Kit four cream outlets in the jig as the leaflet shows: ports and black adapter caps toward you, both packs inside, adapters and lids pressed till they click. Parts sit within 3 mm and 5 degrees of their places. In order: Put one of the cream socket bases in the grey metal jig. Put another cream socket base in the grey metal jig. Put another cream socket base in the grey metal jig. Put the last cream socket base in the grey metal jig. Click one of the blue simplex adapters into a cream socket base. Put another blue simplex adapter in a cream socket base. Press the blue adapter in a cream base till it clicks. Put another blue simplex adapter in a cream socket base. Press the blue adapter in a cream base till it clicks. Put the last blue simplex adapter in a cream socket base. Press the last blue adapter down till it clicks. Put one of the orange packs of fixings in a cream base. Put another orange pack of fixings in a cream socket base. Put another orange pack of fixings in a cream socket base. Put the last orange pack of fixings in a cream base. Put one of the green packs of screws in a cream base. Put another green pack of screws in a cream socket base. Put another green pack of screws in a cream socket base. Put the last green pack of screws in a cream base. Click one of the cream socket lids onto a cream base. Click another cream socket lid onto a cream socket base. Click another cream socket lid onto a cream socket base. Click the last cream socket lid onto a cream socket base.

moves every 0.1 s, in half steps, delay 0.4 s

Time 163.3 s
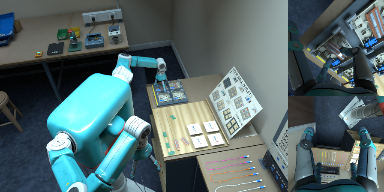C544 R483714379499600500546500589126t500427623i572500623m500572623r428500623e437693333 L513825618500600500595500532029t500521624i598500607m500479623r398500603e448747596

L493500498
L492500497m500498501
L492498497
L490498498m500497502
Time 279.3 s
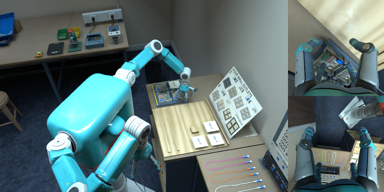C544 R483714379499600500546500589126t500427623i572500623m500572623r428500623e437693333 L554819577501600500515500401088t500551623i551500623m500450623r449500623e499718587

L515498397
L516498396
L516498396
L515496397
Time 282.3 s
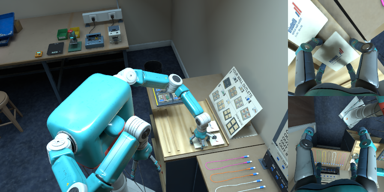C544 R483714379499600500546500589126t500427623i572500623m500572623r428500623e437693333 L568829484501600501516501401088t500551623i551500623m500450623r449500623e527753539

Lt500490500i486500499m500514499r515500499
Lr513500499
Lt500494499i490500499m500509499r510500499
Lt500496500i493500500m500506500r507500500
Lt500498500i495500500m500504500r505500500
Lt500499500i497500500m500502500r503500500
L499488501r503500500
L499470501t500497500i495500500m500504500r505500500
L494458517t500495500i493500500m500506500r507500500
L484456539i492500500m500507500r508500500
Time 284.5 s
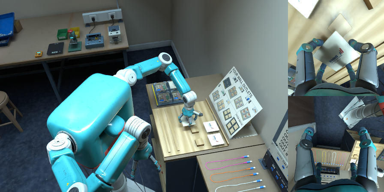C544 R483714379499600500546500589126t500427623i572500623m500572623r428500623e437693333 L552819523501600501516501401083t500549623i548500624m500453624r452500623e513734575

L460498596
L459498594
L459498597
L458498600500502500500
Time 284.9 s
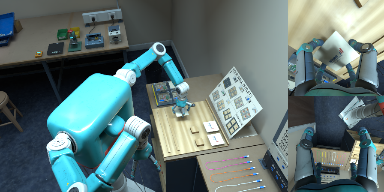C544 R483714379499600500546500589126t500427623i572500623m500572623r428500623e437693333 L542819547501600501516501401083t500549623i548500624m500453624r452500623e501716585

L460496599
L459496597
L459498597
L459498597
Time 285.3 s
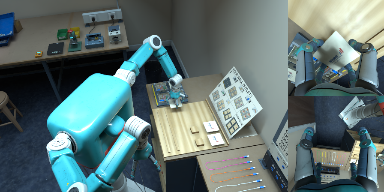C544 R483714379499600500546500589126t500427623i572500623m500572623r428500623e437693333 L533819568501600501515501401083t500549623i548500624m500453624r452500623e496705587

L459498597
L459498597
L460498590
L467500579
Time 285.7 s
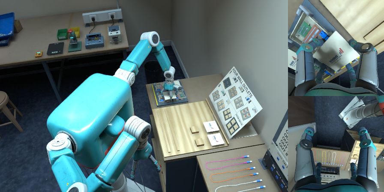C544 R483714379499600500546500589126t500427623i572500623m500572623r428500623e437693333 L526819587501600501515500401083t500548623i548500624m500453624r452500623e494700586

L471506564
L479512546
L487510528
L494504511501500499500
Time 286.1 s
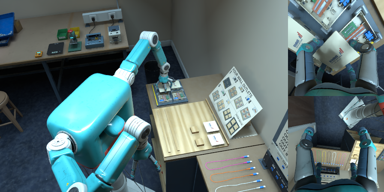C544 R483714379499600500546500589126t500427623i572500623m500572623r428500623e437693333 L517819608501600501515500401083t500548623i548500624m500452624r452500623e493700587

hold
hold
L500498500
L501504501
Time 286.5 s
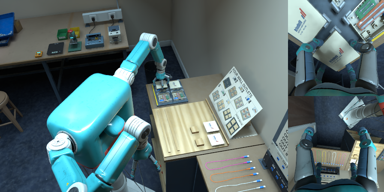C544 R483714379499600500546500589126t500427623i572500623m500572623r428500623e437693333 L513821619501600500514500401083t500548623i548500624m500453624r452500623e492705589

L501514501499500501500m501506500
L499518501497502503500
L497514500
L500510500500500500500
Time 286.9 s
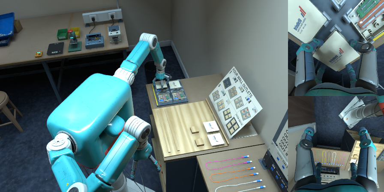C544 R483714379499600500546500589126t500427623i572500623m500572623r428500623e437693333 L512821619502600501515501401083t500548623i548500624m500452624r452500623e492705589

L500510500
L500508500
L500506500
L499504501
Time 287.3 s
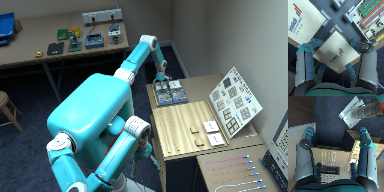C544 R483714379499600500546500589126t500427623i572500623m500572623r428500623e437693333 L513825619500600500514500401083t500549623i548500624m500453624r452500623e492709590

L497504500
hold
hold
hold
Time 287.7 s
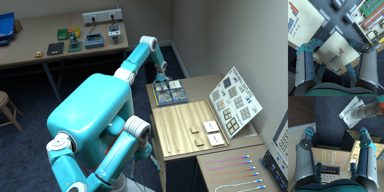C544 R483714379499600500546500589126t500427623i572500623m500572623r428500623e437693333 L513827619501600500514500401082t500549623i548500624m500453624r452500623e491711590

hold
L500500500t500498500i497500500m500503500r503500500
L500496500t500501500i499500500m500501500r500500501
L497492500t500502500i502500500m500498500r499500500
L497488500t500502500i503500500m500498500r498500500
L500480500i502500500m500498500
